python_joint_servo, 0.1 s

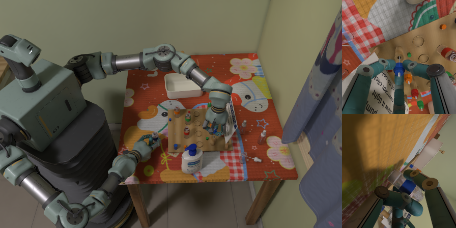R joints 69 14 -103 104 -143 16 -159, 386 214 24, 2 91 -41, -1 41 91, 29, tips 0 28 102, 19 7 151, -18 6 151. L joints 101 34 -110 55 -106 101 -155, 633 333 116, 0 0 -100, -80 -61 0, 15, tips 0 16 146, 13 -8 146, -14 -8 146. Torso joints 252. Base. Camera 836 -369 1102, -33 54 -77, 87 48 -3
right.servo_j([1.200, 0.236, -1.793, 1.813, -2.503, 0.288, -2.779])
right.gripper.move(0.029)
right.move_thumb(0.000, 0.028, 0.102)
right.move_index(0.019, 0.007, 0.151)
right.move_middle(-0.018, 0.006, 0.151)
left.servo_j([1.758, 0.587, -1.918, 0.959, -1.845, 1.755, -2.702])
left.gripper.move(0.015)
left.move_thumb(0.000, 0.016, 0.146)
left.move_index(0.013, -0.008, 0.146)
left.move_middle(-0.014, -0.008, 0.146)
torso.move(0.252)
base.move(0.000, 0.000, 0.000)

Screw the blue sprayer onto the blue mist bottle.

right.servo_j([1.199, 0.234, -1.797, 1.808, -2.501, 0.292, -2.779])
right.gripper.move(0.014)
right.move_index(0.000, 0.001, 0.143)
right.move_middle(0.000, 0.001, 0.143)
left.servo_j([1.828, 0.590, -1.937, 0.989, -1.849, 1.835, -2.635])
left.gripper.move(0.000)
left.move_thumb(0.000, 0.008, 0.142)
left.move_index(0.001, -0.001, 0.140)
left.move_middle(-0.003, -0.002, 0.141)
